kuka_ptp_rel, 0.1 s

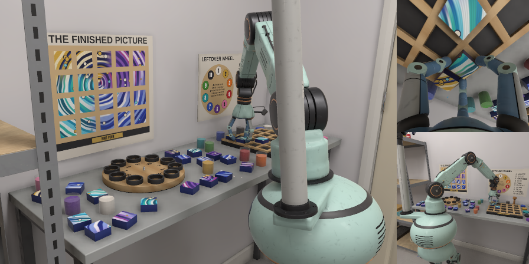R joints 53 44 82 8 50 -148, 334 -470 892, -1 1 -100, 0 100 1, 55, tips 0 -34 146, 31 19 146, -31 18 147. Torso joints 279. Base. Camera -272 890 1297, 50 -83 -25, -85 -52 2

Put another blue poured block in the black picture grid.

PTP_REL {A1 0.08, A2 -0.77, A3 -0.02, A4 -0.08, A5 0.77, A6 0.05}
GRIP(55.5)
